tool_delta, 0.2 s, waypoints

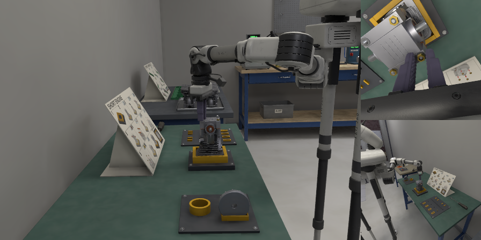R 68 281 1199, -1 100 0, -39 0 -92, 16. Base. Camera 1290, -1 23 97, 100 4 0

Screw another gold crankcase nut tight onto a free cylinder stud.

R500500500500500443500 B500500500
